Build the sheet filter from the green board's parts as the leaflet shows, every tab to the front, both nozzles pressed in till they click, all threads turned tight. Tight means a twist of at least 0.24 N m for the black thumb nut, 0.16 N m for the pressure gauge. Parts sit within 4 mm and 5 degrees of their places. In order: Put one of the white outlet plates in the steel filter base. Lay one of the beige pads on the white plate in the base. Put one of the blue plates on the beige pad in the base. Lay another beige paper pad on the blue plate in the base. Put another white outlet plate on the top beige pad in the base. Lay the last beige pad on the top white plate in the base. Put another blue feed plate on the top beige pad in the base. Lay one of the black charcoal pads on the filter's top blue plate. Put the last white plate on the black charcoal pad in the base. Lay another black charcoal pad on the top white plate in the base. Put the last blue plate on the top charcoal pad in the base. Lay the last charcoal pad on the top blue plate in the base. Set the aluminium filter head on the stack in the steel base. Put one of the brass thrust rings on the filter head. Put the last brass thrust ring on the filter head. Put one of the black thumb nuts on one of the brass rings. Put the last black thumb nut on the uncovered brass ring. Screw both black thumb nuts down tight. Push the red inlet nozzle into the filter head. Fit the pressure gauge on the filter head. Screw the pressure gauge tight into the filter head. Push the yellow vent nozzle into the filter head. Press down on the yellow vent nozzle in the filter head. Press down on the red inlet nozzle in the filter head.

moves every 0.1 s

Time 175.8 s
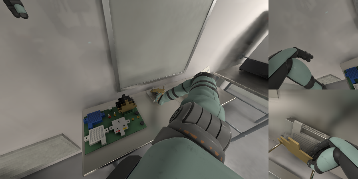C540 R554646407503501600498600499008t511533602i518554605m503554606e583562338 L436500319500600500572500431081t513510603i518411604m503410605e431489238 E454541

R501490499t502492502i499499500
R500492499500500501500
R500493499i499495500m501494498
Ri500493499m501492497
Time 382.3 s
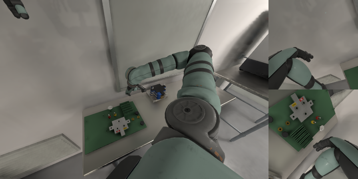C540 R500605366546573552416554498081t513490603i518589604m504590605e568536346 L437500319500600500572500431081t513510603i518411604m503410605e432489238 E454541

R459480478493521518500
R460481477494521518500e479497508
R460481477494522518500e477497508
R460481477493522518500e476498507
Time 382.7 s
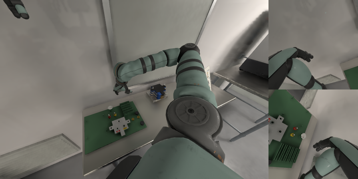C540 R482598356537588529408531523081t513490603i518589604m504590605e557536350 L437500319500600500572500431081t513510603i518411604m503410605e432489238 E454541

R460482477493522518500e474497506
R460483476493522519500e472499505
R461483477494521518500
R462485478494520518500
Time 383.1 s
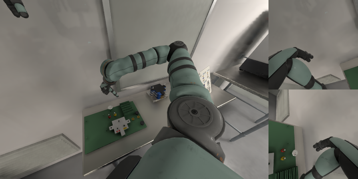C540 R464591346519598510415511551081t513489603i518589604m504590605e545534353 L437500319500600500572500431081t513510603i518411604m503410605e432489238 E454541

R464488478494519517500
R474493483495515513500
R485497489497509508500
R494499495499504504500
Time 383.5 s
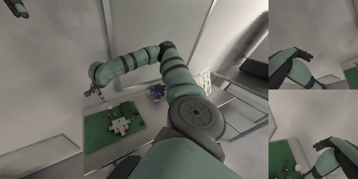C540 R452588339502600500427501568081t513489603i518589604m504590605e536535354 L437500319500600500572500431081t513510603i518411604m503410605e433489239 E454541

R499499498
hold
hold
hold
